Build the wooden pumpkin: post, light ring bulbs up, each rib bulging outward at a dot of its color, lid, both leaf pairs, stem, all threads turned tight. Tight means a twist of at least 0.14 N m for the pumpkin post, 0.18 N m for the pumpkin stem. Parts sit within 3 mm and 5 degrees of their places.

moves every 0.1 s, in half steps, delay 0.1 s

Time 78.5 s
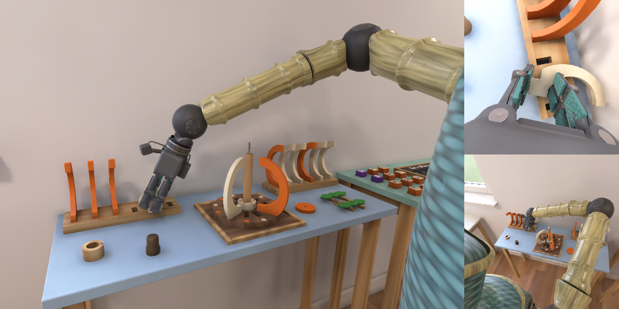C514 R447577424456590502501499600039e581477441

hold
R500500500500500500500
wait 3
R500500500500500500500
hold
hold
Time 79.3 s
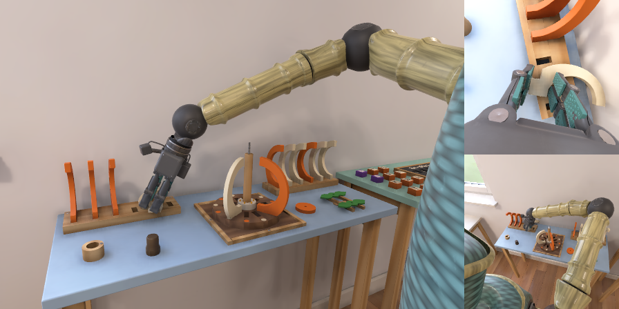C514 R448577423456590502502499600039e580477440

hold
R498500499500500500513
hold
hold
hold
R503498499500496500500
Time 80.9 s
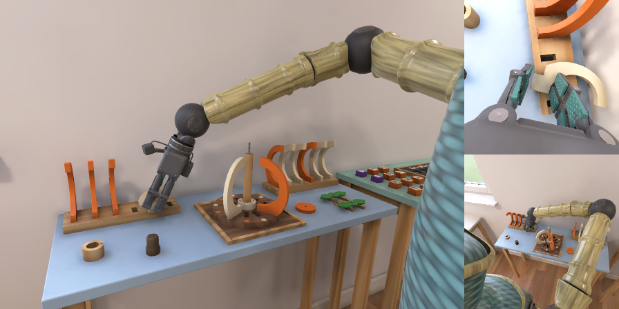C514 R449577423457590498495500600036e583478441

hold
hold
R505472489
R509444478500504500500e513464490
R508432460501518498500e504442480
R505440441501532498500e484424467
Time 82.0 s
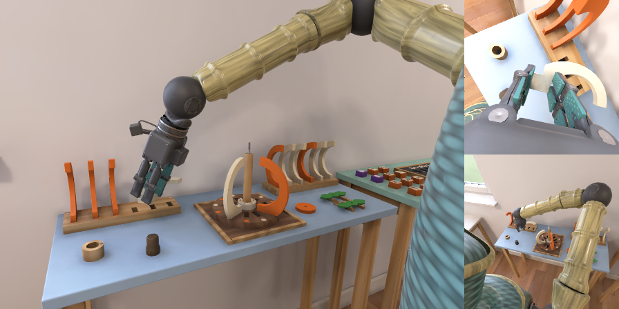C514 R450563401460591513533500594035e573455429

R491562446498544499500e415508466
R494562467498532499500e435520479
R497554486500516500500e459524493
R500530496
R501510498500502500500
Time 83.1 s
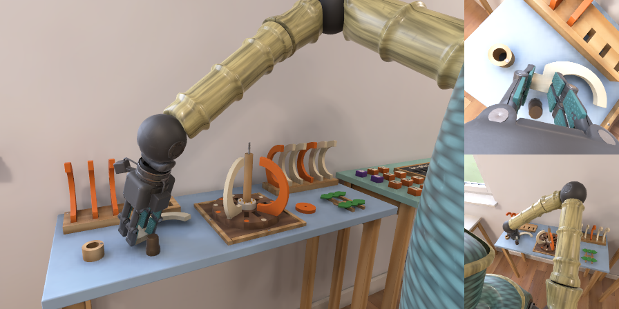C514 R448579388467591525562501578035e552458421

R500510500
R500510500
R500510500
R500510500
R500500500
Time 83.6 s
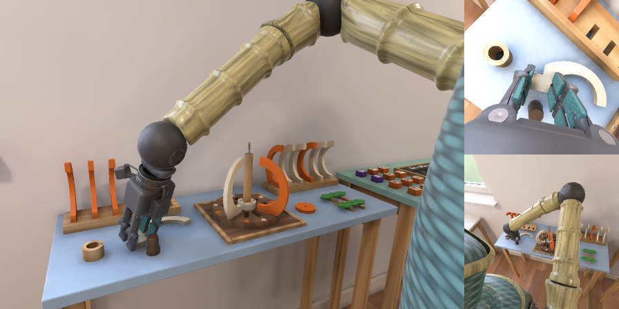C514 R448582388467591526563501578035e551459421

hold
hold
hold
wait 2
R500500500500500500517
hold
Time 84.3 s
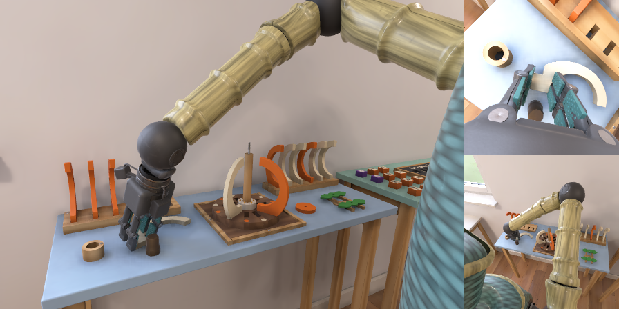C514 R448582388467591526563501578035e551459421

hold
hold
R501490498
R507466494500502500500
R510446498495512496500
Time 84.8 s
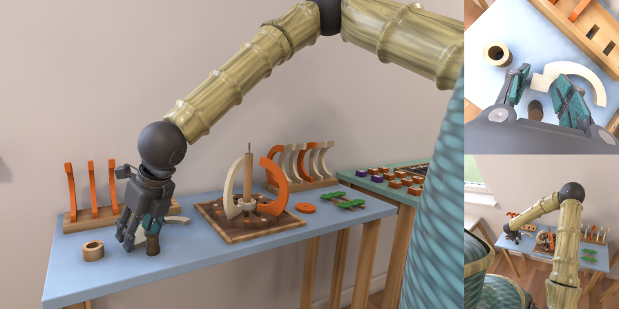C514 R448581388467591526563501578052e551459421

R511446509485534485500e516482498
R509454524473556477500e511504509
R508464532461572475500e511524520
R508468538454580476486e519540532
R506472542449582482500e531552544
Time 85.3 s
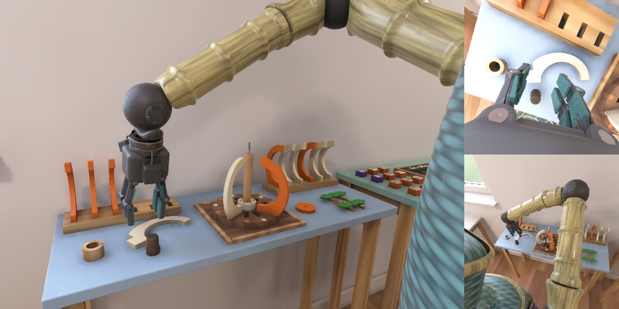C514 R451568392489598516588502548052e556456422

R503478545447580491500e546556550
R501486548448580499500e563562555
R497496547449582507500e578566557
R492510544450582516500e587568555
R490528535456574520500e584566547
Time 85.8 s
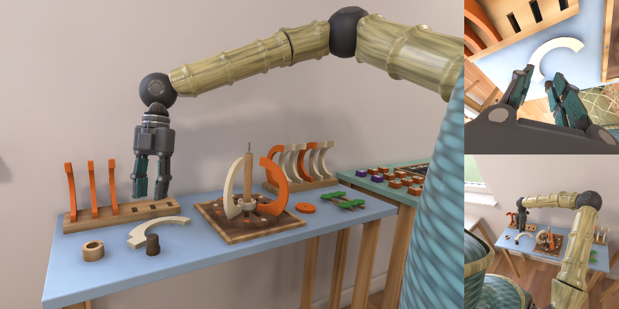C514 R451563405490595471596501472038e570471435

R490538518468558519500e566556535
R492536503480538516500
R494520499492518509500
hold
R500500500500500500500
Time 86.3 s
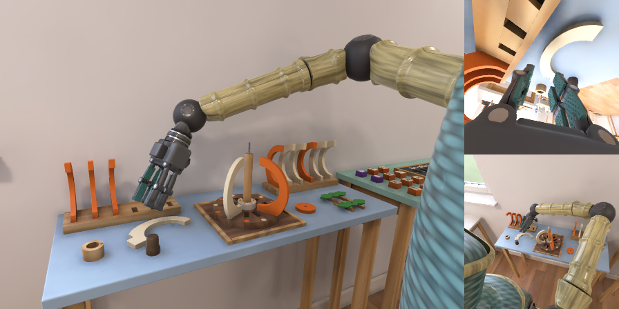C514 R449571410461582458573500432038e584483443

hold
hold
R503510503
R507518505
R508522508
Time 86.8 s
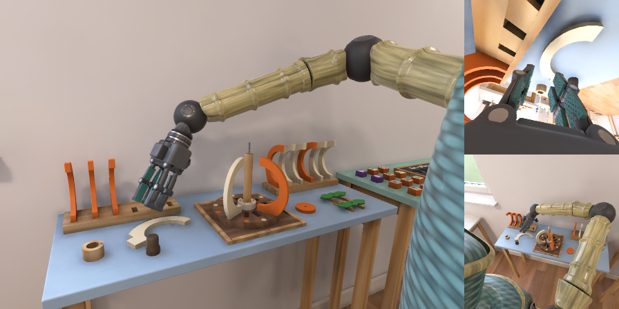C514 R449572410461582458573500432038e584484443

R508522508
R502526501
R496526494e494522504
R495516496e497516503
R498504499e500502500
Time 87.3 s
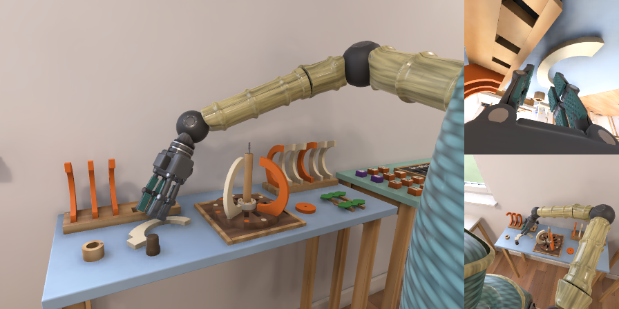C514 R450579411461582458573500432038e584488444

Re500500500
hold
R500502500
R501506498
R499508497
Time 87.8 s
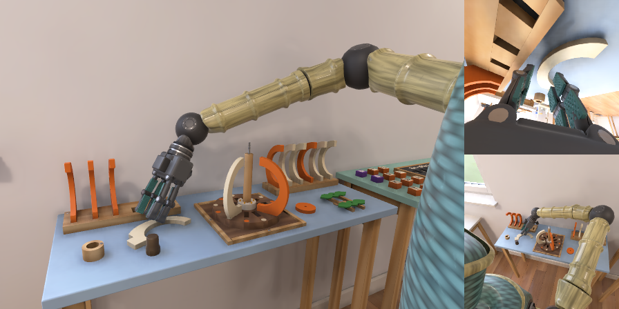C514 R450579411461582458573500432038e583488444

R497510497
R497510497
R497508497
hold
hold
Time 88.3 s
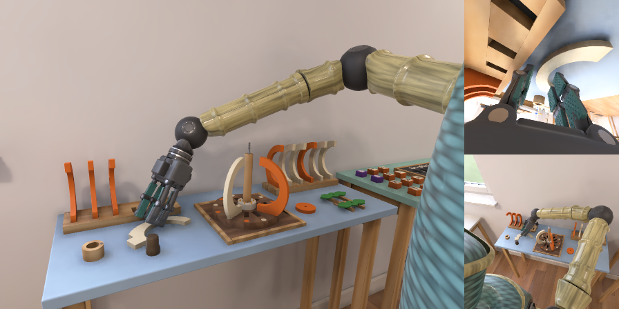C514 R450582410461582458573500432038e582489444

R500500500499500502462
hold
hold
hold
hold
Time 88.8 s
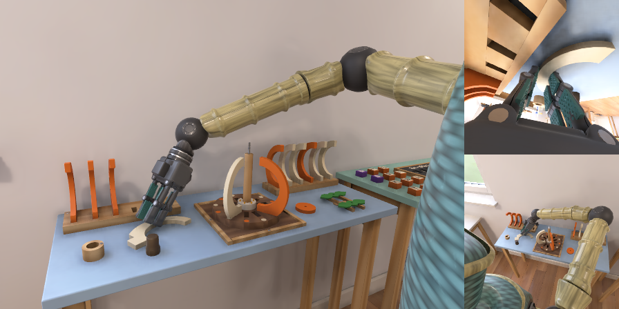C514 R450582410461582458573500432022e583490444

hold
R500466500501500498500
R502432501504502495500e507450490
R512418507517506486500e497414477
R521422518531512474500e481378457
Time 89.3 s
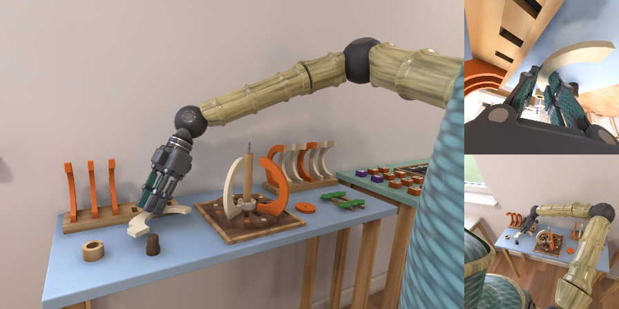C514 R450573410462584461572500431022e583484443

R529426528539514465500e465352435
R543432536544516458500e455350418
R556438548546518452500e448362408
R565448556548520449500e441382405
R571456563548520444500e431406407
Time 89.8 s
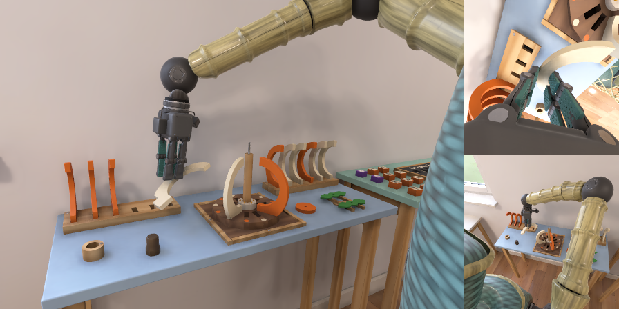C514 R462554420493600500562504422022e575449426

R575464563546520444500e424432413
R578474566545520441500e417456419
R580486567543520440500e408482430
R575504563539520440500e404506446
R571520559533518442500e400532459
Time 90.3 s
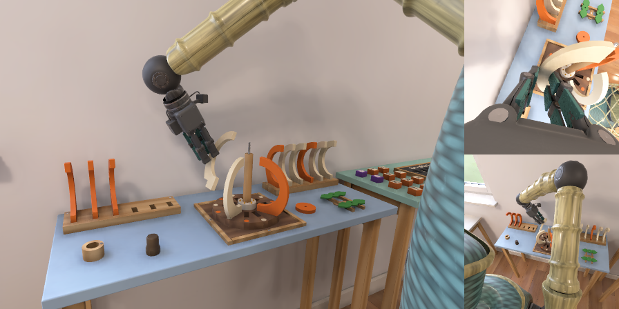C514 R483548438546582534550508414022e557433405

R555536545527514453500e414546476
R532550527517508470500e438548493
R515542511508504486500
R506522502
hold
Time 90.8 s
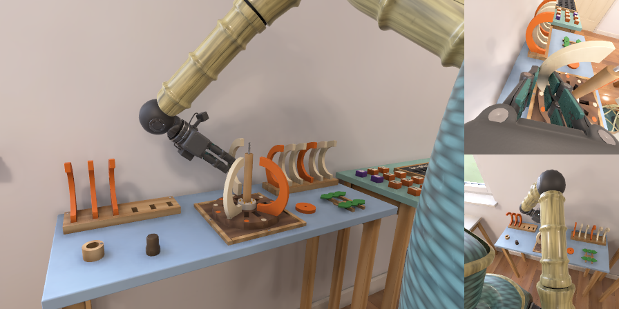C514 R493557446570558540544509411022e538442399

hold
hold
R501502498
R503506497
R503508497
R503510499
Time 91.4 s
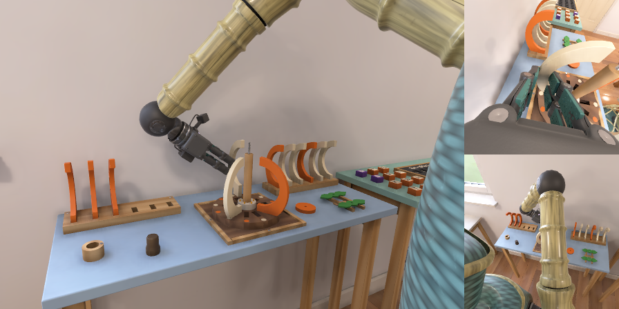C514 R493558446570559540544509411022e538443400

R500510500
R500510500
R500510500
R500510500
R500510500
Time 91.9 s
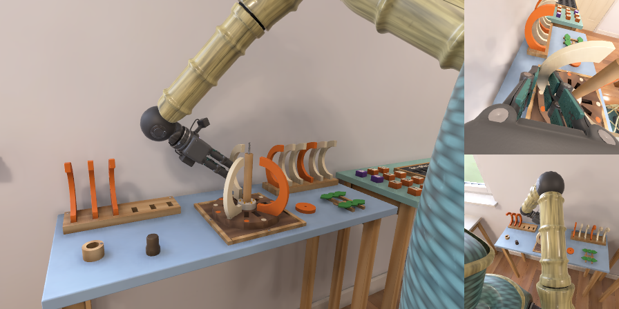C514 R494561446570559540544509411022e537444400

R500512500e501510509
R500512500
R500510500
R499510497
R499510497
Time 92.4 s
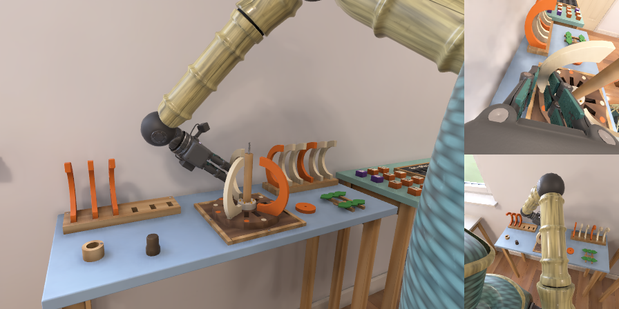C514 R494564446570559540544509411022e536446401

R500510500
hold
hold
R501500498499500502517
hold
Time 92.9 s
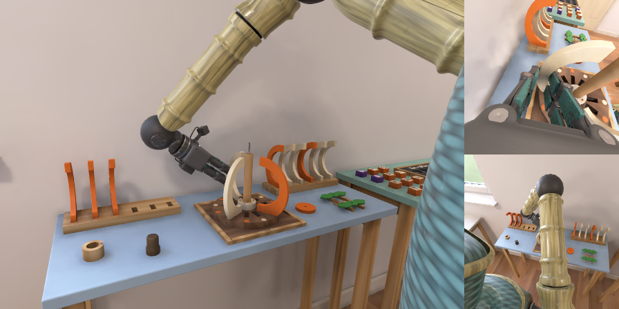C514 R493566446570558541544509411022e535447401

R500500500500500500500
hold
hold
R481492490
R448480473497498501500e478506484
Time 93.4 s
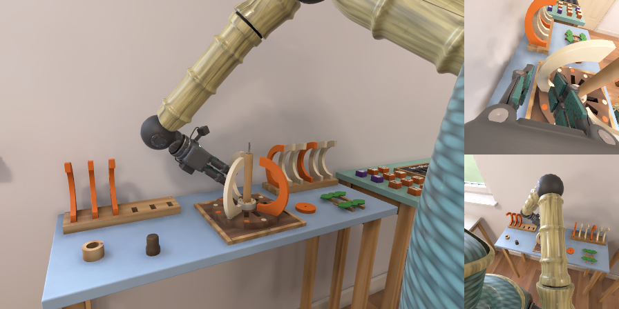C514 R493566446570559540544509411039e535447401

R418466463480486502500e491502492
R400456459452468506500e512498512
R396448464435452509500e533498529
R395444466428440515489e543506542
R390444468427430519500e543514547
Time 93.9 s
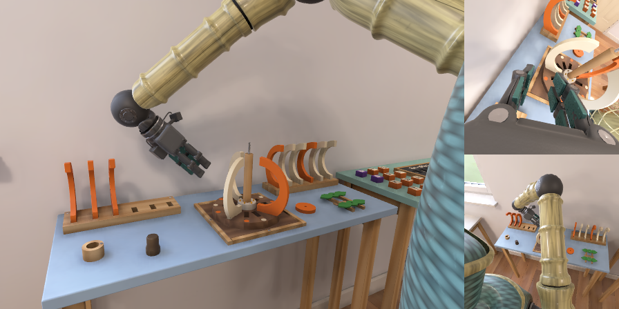C514 R471556437559573535563485424039e536448402

R388444472432424521500e533524545
R387446474441420527500e525534543
R385450473445416531500e516542539
R385458473455418533500e503550534
R389474474466424533500e489556526
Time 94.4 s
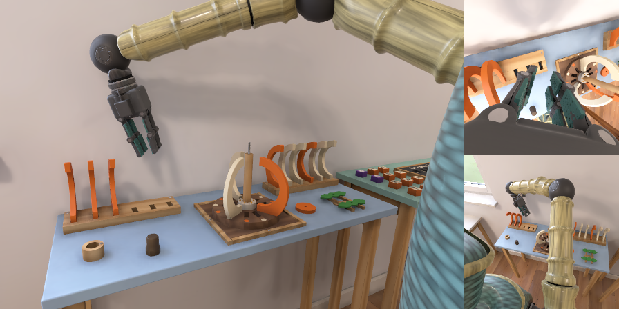C514 R441541428523596513597477500028e543455413

R413500480477442527500e484552517
R446524488488466519500e486542513
R474526495493484510500
R492514499
hold
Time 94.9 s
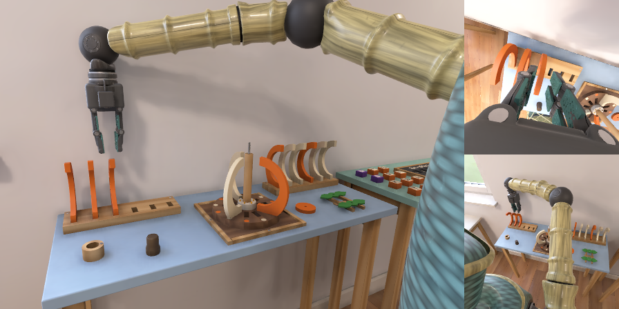C514 R421541424501600500589500545028e539467417

hold
R502502501
R502520501500502500500
R502540501
R502550501e498524510
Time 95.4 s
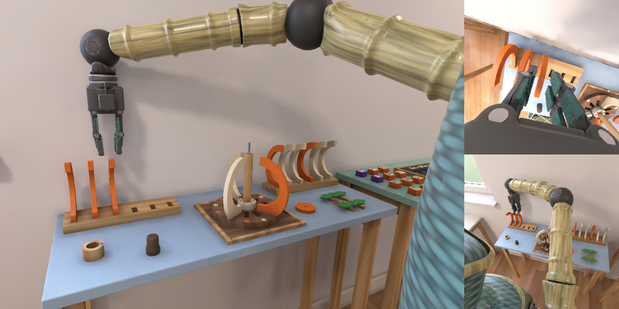C514 R421543424500600500589500545028e539468417

R500548500e500526511
R501534498
R501520498
R500508500
hold
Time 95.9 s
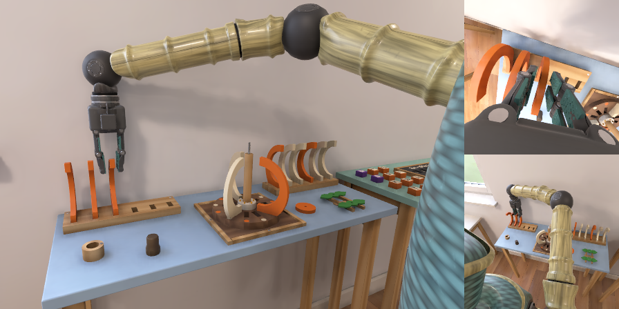C514 R421554424500600499589500545028e539473419

hold
R500498500500500500472
hold
hold
hold
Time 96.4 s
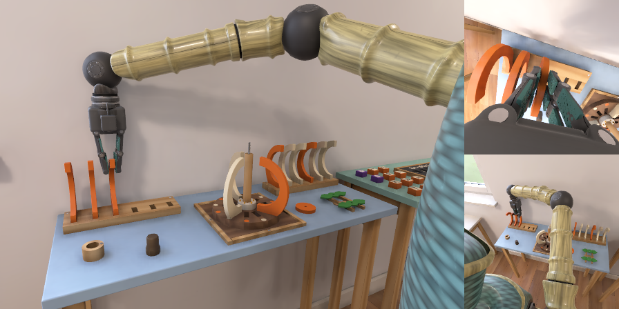C514 R421554424500600499589500545011e539473419

hold
hold
R499464497
R501426498
R506406496502498501500e515460491
R518410494500488500500e523462497
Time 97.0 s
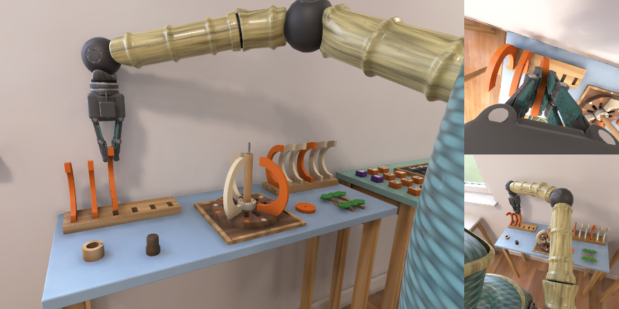C514 R421544424500600500589500545011e539468418

R545418491498462499500e549458512
R572422483498434499500e575460528
R595428477498414499500e594468536
R604440475498402499500e601478539
R609448475499398497500e603488540
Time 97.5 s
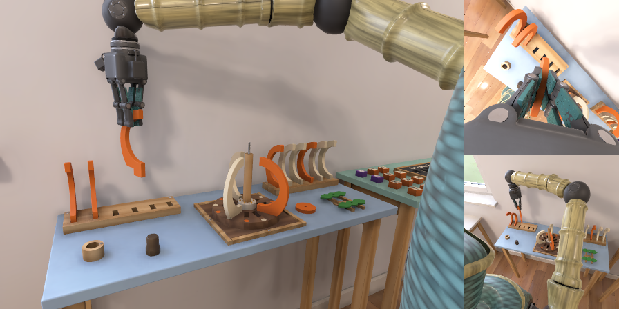C514 R439522420499600500553500585011e556458423

R610452473499396497500e602494537
R612458472497396497500e601502534
R612462472497398497500e597510533
R614466473499396497500e602514531
R616470473499396497500e601520528
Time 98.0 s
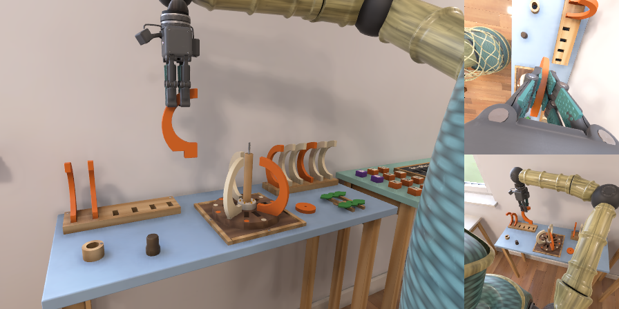C514 R469510413499600501459499591011e584456433

R618476472497398497500e600526525
R618482474497400497500e599532523
R613496474496408498500e594538519
R603512477497422497500e587540515
R571532487499450497500e564536512
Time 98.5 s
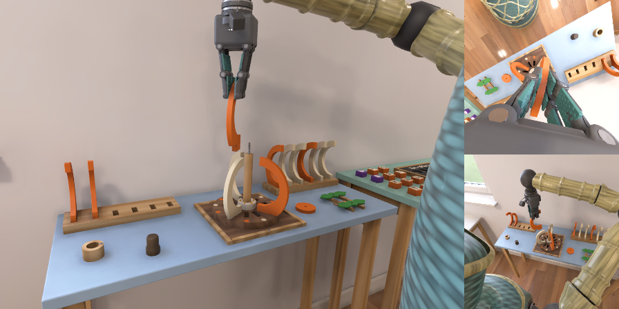C514 R501506406498600501403498522011e612464440

R538554497499476497500e535534510
R514586502e515544515
R501608507e506550518
R500618511e503558519
R501616509499500502500e504554515
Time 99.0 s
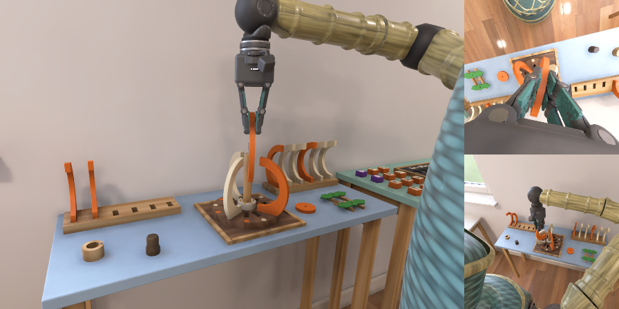C514 R509527406500600500400500505011e621475443

R499598506e503546512
R500570504e501536509
R498536504
R498510499
hold
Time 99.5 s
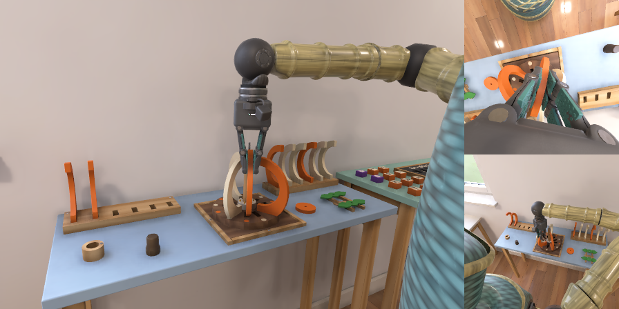C514 R509547408499600500400499506011e622486446

hold
R500500500
hold
R497500501
R494500504
R493504506
R497508503
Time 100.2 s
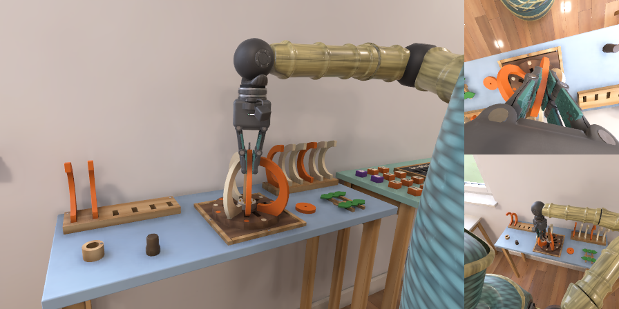C514 R508547408499600500400499505011e621486446

R500510500
R500510500
R500510500
R500512500
R500512500
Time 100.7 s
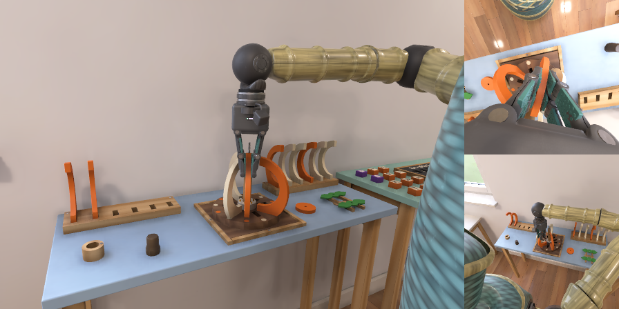C514 R508550409499600500400499506011e621487447

R498510499
R498510499
hold
R500502500
hold
